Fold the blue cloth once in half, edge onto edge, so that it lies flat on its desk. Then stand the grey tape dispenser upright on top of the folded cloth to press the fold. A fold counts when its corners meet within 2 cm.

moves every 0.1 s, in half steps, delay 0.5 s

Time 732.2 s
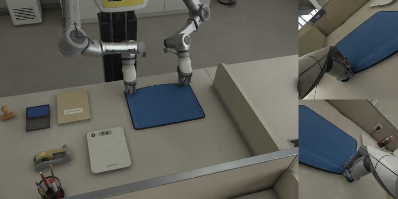C546 R490769525500600500508500400000t517539635i525554636m507555635r489551632e429677503 L557769543500600500474500597000t517461635i526445636m507443635r489448632e587720648

R511444454500494500500t502519494 L511444454t502481493i497510496
R508458462500494500500t502519494 L508458462t502481493
R504474476t502519493 L504472476t502481493
Rt502519493 Lt502481493
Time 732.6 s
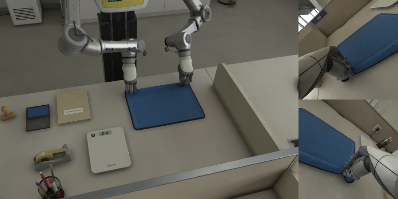C546 R491760520500600500509500400000t517540636i525554636m507555635r489551632e428669500 L558760538500600500474500597000t517460635i526445636m507443636r489449632e590719642

R498496500t502519493 Lt502481493
Rt502519494 Lt502481493
Rt502519494 Lt502481494m499506498
Rt502519494 Lt502481494
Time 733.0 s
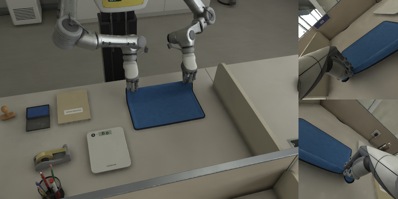C546 R493752513500600500512501401000t517540636i525555636m506555635r489551632e426660497 L560752531500600500474500597000t517460635i525445636m507443636r489449632e593718632

Rt502519493 Lt502481493
R496500500t502519493 Lt502481493
Rt502519493 Lt502481493
Rt502519494 Lt502481493
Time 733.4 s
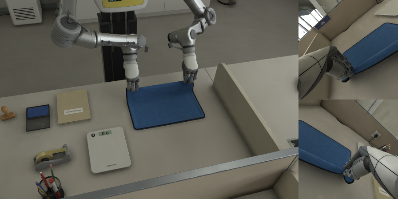C546 R494751512500600500513500401000t517540636i525555636m506555635r489551632e426659497 L561751530500600500474500597000t517460635i525445636m506443636r489449632e593718632

R498500502t502519494 Lt502481493
Rt502519494 Lt502481493
Rt502519493 Lt502481493
Rt502519493 Lt502481493
R500496496t502519493 L500496496t502481493
R502492482500498500500t502519494 L504490482t502481493
R508486462500496500500t502519494 L508486462t502481493e510492456
R515482438500494500500t502519494 L515480438t502481493
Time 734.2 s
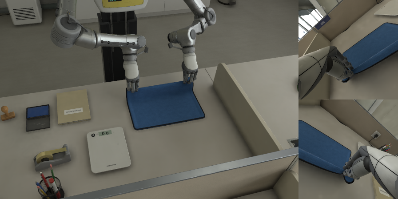C546 R493751512500600500513500401000t517540635i525554636m506555635r489551632e425659497 L560751530500600500474500597000t517460635i525445636m506443636r489449632e593718632

R519486420500492498500t502519493 L521486422t502481493
R521502410500490498500t502519493 L523500410t502481493
R521522410498490498500t502519493 L523520410t502481493
R521538418498490500500t502519494 L521536418t502481493
R517548430498492500500t502519494 L517548430t502481493
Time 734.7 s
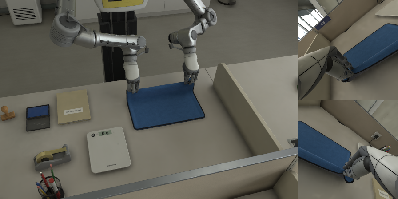C546 R496749505499600500515501401000t517540636i525555636m506555635r489551632e424656496 L562749523500600500474500597000t517460635i525445636m506444636r489449632e595717625

R513552442500492498500t502519494 L515550442t502481493
R511548452500494498500t502519493 L511546452t502480493
R508536462t502518493 L508536464t502480493
R504524474t502518493 L506526474t502481493
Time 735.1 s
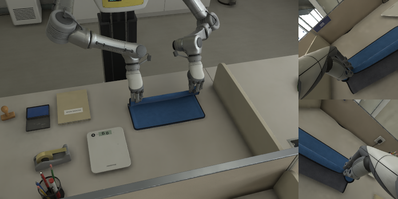C546 R500752489500600500521500402000t517540635i525554636m506555635r489551632e423655496 L567751506500600501474499597000t517460635i525445636m506444636r489449632e594717610

R502516482t502519494 L506516482t502481493
R502510490t502518494i497490496r500501500 L502508490t502482494i498509496
R500504496t501511496i499496498m500501499r500505500 L500502496t501489496i499503498m500500498r500495500
Rt500501498i500506500m500507500r500511501 Lt500498498i499495499m500495499r500493499
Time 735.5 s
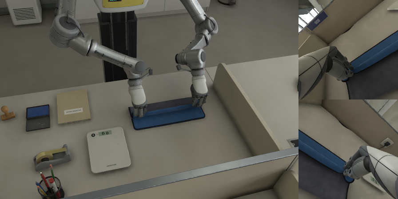C546 R503762477499600501525501403000t517540635i525555636m506555635r489551632e426660497 L570761495499600501475499597000t517460635i525445636m506444636r489449632e590718603

Rt500497499i500511501m500509500r500509500 Lt499503500i499491500m500492500r500489500
Rt499496500i499511500m500508501r500508499 Lt499505500i500492500r500491500
Rt499496500i499506499r500505499 Li500494500m500496500r500493500
Ri500501499m500501500 Lt500502500i500498500m500499500r500497500
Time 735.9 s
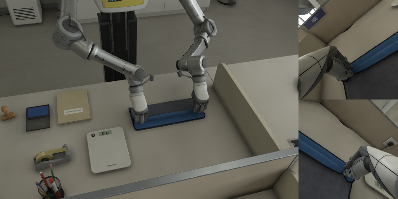C546 R504765473500600501525501403000t517540635i525555636m506555635r489552632e427662498 L571765491500600500474500597000t517460635i525445636m506443636r489448632e589718601

Ri500499500
Lt500499500i500501500
Ri500499500
hold
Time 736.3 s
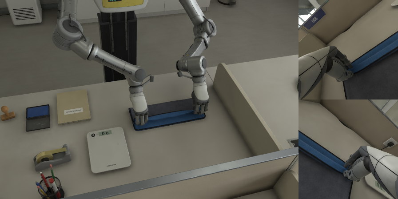C546 R504765473500600500525500403012t516537634i525565636m506565635r489563631e427662498 L571765491500600500474500597012t516463635i525436635m506435636r489437631e589719601

hold
hold
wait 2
R498496502
hold
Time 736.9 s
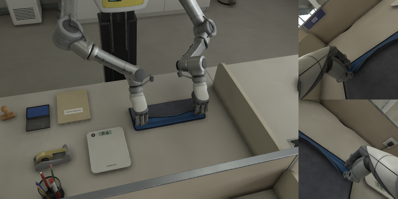C546 R504765473500600500525500403013t516536634i525565636m506565635r489565631e427662498 L571765491500600500474500597012t516463634i525435635m506435636r489435631e589719601

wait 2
R500494500t499497500i500503500m500504500r500504500 L498494498t500503500i500497500m500498500r500497500
R500488496t499493500i500507500m500507500r500507500 L500488494t499506500i500494500m500495500r500494500e506492486
R500480490t499492500i500508500m500508500r500508500 L500480490t499509500i500492500m500492500r500492500e508488482
R502474488i500506500 L502472488i500494500r500494500
R502464488 L500462488
R502452490 L502448488
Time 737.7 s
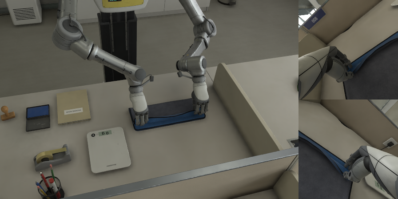C546 R504765473500600500525500403014t516535634i525565635m506566635r489566631e427662498 L571765491500600500474500597013t516464634i525435635m506434636r489434631e589718601

R496426492 L504422494
R486406490t500498500i500502500m500502500r500502500 L508400500
R458418480498498504500t499495500i500505500m500505500r500505500 L526392506
R428444465498496508500t499492500i500508500m500508500r500508500 L548398509
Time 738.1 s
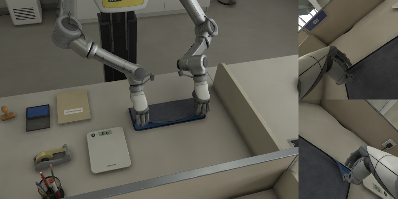C546 R505759470500600500525500403030t515528634i525574635m506574635r489574631e426659497 L572758488500600500474500597030t515472634i525427635m506427636r489426631e591716598

R408472455498496510500t498490500i500510500m500510500r500510500 L566406511
R401486451498496508500t498489500i500511500m500511500r500511500 L574414513
R399494451498496510500t498489500i500511500m500511500r500511500 L578418515e550440511
R399494449496496510500t498489500i500511500m500511500r500511500 L578418515
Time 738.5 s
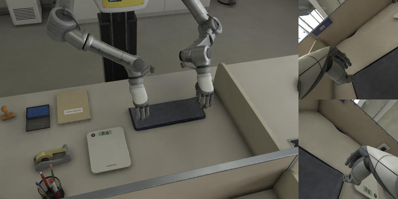C546 R500743467498600499526500403036t514525634i525577635m506577635r489578631e421647495 L576739488500600500474500597030t515473634i525427635m506426636r489426631e596710595

R401494449496496510500t498489500i500510500m500511500r500511500 L578420515
R401496451496496510500t498489500i500510500m500511500r500511500 L572428515
R399496451498496510500i500507500 L556440511
R399496451498496510500 L538456506
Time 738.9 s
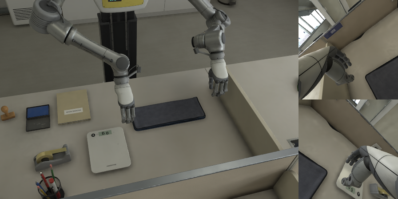C546 R480740456491600497529500404064t512511634i525591636m506591635r489592631e407641496 L591722490500600500475500597030t515473634i525427635m506426636r489426631e606699597

R399494449496496508500 L520476504
R401494451496496508500
R401494451496496510500 L500498502500502500500
R401496451496496510500
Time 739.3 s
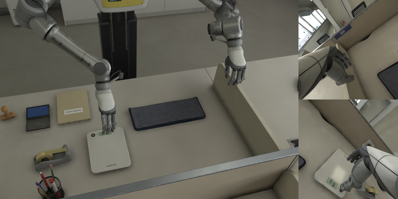C546 R459739446485599495532500405088t510499634i525603636m506603635r489604631e394637498 L605709492500600500475500597030t515473634i525427635m506426636r489426631e613689600

R401498451496496510500
R401500451496496510500
R412510457
R426520465498500504500
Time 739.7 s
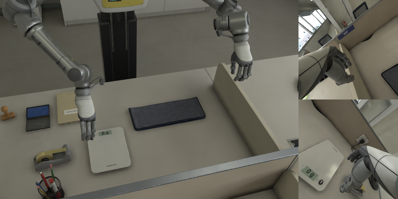C546 R439738435478597492535500406089t510498634i525603636m506603635r489604631e384635501 L606707492500600500475500597030t515473634i525427635m506426636r489426631e615686600

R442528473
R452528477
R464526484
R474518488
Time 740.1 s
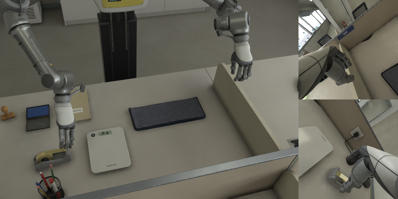C546 R420740425473596490537500407089t510498634i525603636m506604635r489604631e378635504 L606707492500600500475500597030t515473634i525427635m506426636r489426631e615686600

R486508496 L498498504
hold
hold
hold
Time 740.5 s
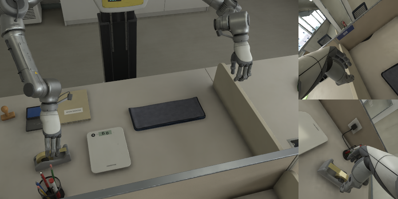C546 R411746420473596489537500407089t510498634i525603636m506604635r489604631e377641504 L606707492500600500475500597030t515473634i525427635m506426636r489426631e615686600

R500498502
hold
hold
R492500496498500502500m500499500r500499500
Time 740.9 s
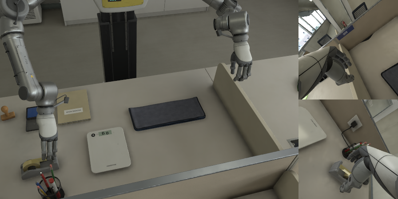C546 R410746420473596489537500407089t510498634i525603636m506604635r489604631e377642504 L606707493500600500475500597030t515473634i525427635m506426636r489426631e615687600

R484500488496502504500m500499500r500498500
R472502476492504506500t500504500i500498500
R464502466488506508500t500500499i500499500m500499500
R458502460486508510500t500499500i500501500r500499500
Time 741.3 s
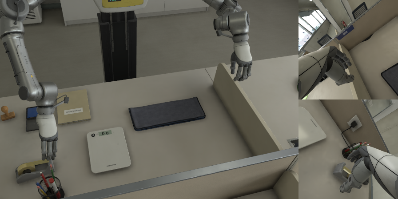C546 R410746419473596489537500407089t510498634i525603636m506604635r489604631e377642504 L606707493500600500475500597030t515473634i525427635m506426636r489426631e615687600

R460500460488508510500t500505500i500497500m500497500
R468500468490506508500t500502500i500499500m500499500
R478500478492502506500t500503500m500499500 L500498502
R488498490494502504500t500498500m500501500
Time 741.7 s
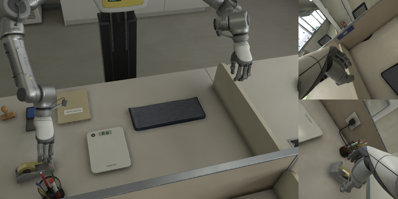C546 R404747414469594485535497406086t510501634i525602636m506603635r489602631e378644504 L606707493500600500475500597030t515473634i525427635m506426636r489426631e615687600

hold
hold
hold
hold
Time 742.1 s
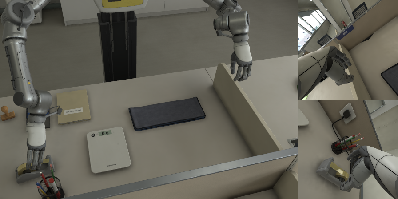C546 R397748406463591480531492405083t511502634i525601636m506601635r489602631e382648502 L606707493500600500475500597030t515473634i525427635m506426636r489426631e615687600

hold
hold
R502498506
hold
hold
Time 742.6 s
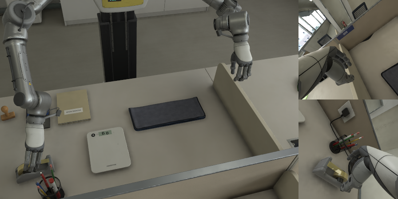C546 R397747406462590480531491405085t510501634i525601636m506601635r489602631e382648502 L606707493500600500475500597030t515473634i525427635m506426636r489426631e615686600

hold
R498512504
R496530504500498500500t500501500i500499500m500498500r500498500
R494552504t501504500i500496500m500495500r500495500
R492564502500498500500m500495500r500495500
R492564502t501504500i500496500m500496500r500496500
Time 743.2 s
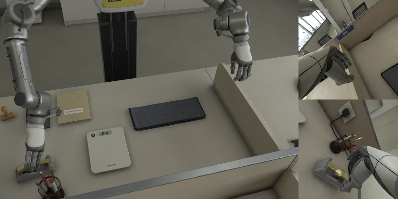C546 R397747406462590480531491405085t510501634i525601636m506601635r489602631e382648502 L606707493500600500475500597030t515473634i525427635m506426636r489426631e615686600

R496554504t500504500i500499500m500499500
R498538506t501515500i500493500m500496500
R500526506t500501500i500499500m500499500
R500512504
